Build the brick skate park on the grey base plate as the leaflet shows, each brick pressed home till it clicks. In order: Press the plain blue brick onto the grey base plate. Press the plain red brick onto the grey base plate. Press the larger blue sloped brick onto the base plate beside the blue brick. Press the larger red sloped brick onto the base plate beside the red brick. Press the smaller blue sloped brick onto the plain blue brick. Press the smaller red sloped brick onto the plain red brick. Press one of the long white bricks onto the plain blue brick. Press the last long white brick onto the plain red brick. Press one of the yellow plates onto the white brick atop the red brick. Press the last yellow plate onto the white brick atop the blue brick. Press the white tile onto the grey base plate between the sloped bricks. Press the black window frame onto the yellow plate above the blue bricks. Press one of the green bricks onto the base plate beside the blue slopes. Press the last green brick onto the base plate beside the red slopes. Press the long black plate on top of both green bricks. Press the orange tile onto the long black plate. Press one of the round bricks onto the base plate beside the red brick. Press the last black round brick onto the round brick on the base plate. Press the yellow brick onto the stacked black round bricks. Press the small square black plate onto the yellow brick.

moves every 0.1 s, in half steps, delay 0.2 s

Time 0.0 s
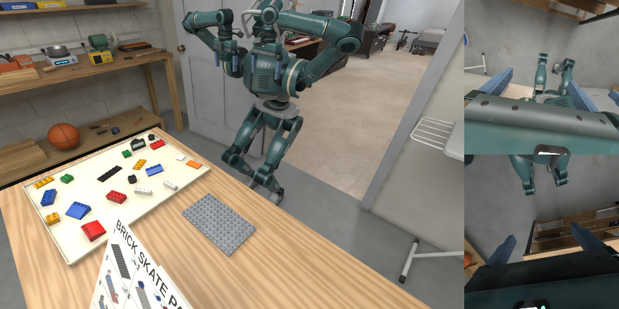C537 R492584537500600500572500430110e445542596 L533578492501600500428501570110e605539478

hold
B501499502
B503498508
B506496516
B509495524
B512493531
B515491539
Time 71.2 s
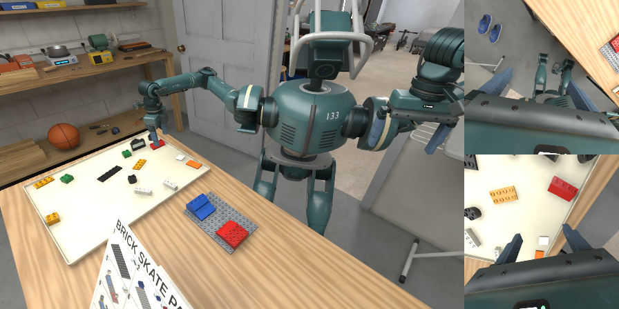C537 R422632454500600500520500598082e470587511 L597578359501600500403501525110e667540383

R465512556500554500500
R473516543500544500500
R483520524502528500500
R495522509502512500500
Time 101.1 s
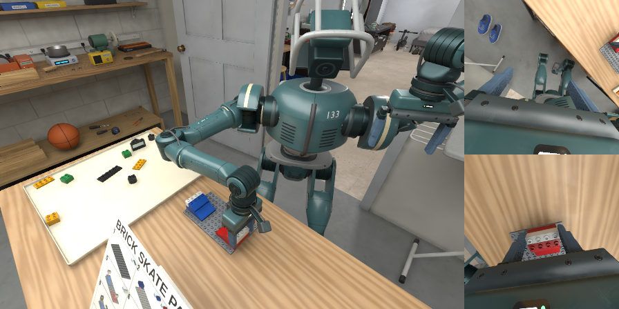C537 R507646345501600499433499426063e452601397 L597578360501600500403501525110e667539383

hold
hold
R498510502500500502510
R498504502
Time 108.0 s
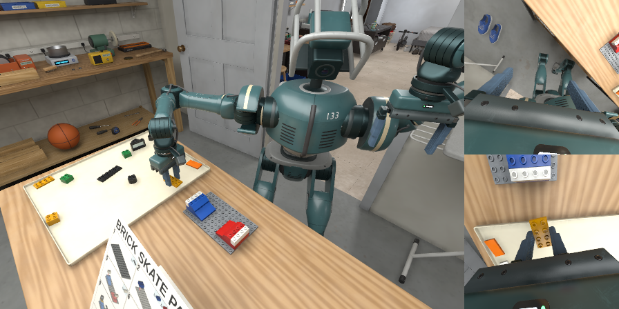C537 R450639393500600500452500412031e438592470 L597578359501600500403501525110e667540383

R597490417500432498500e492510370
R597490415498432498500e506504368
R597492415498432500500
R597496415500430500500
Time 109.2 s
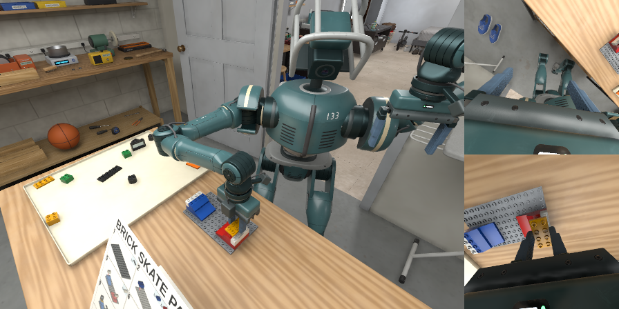C537 R504638348499600500573500432031e450597399 L597578359501600500403501525110e667540383

hold
hold
R500504500498500500500
R500508500496500500500
R500508500
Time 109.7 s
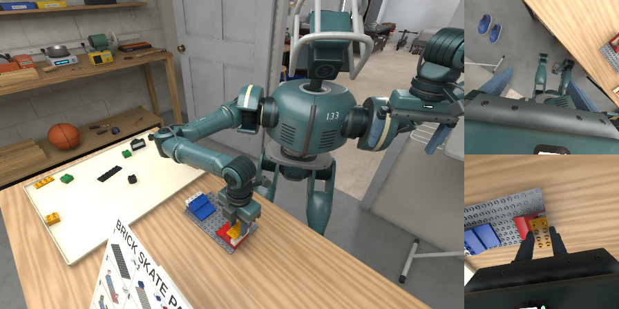C537 R505640348500600500574500433031e450599399 L597578359501600500403501525110e667540383

R500506500
R500506500
R500506500
R500504500
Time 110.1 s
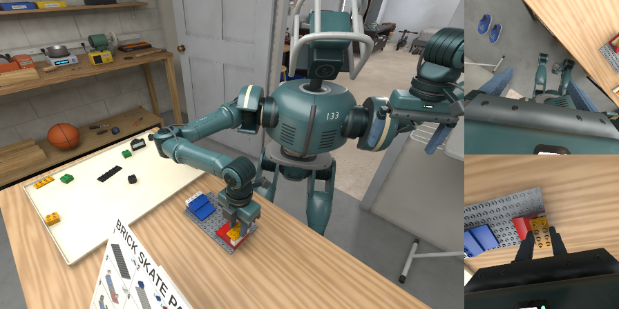C537 R505641348501600498574499433031e450600399 L597578359501600500403501525110e667540383

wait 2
R500506500
R500512500
R500518500
R500522500
R500528500
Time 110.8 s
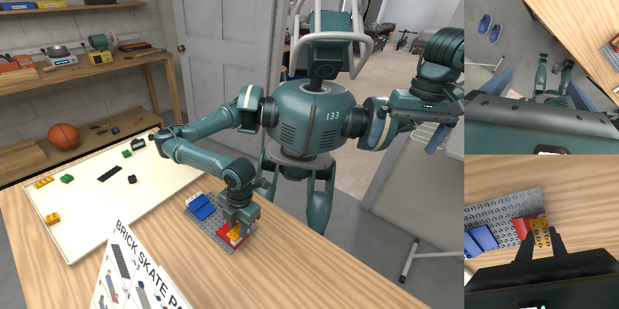C537 R505642348501600498574498433031e449600399 L597578360501600500403501525110e667540383

R500532500
R500528500
R500530500
R500532500
hold
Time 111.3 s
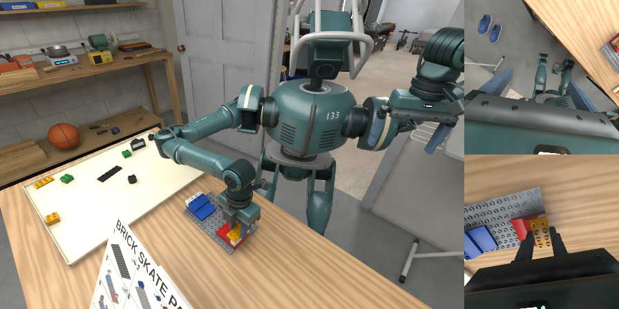C537 R505643348500600498574498433031e449600399 L597578360501600500403501525110e667540383

hold
R500518500502500498510
R500504500
R498500502
R498496502498500500513
R500484500
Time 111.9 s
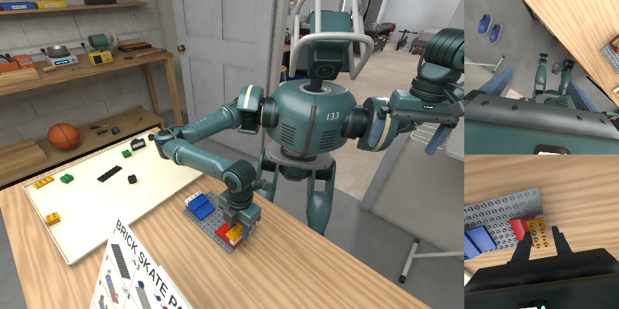C537 R505643347501600499574499433041e450600399 L597578359501600500403501525110e667540383

R502472498498500502500
R502458500
R500448500
R500450500e500466496
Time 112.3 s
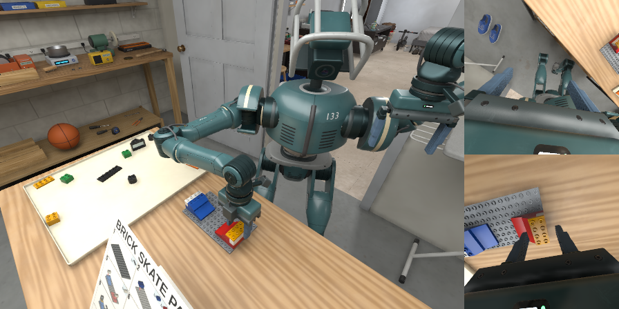C537 R505639348500600498574498433054e450599399 L597578359501600500403501525110e667540383

R500460500e502460498
R500478500e498472504
hold
hold
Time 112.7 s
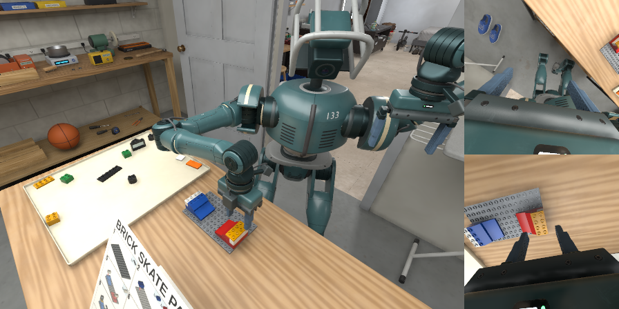C537 R505629348500600497574498433054e450592398 L597578359501600500403501525110e667539383

hold
B499499500
B498497502
R500500500 B495493505
B490487509
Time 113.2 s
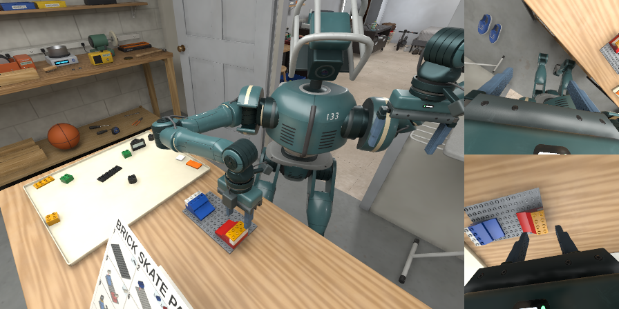C537 R504629348500600498574499433054e450591399 L597578359501600500403501525110e666540383

B486482512
B482477516
B479473518
B477469521
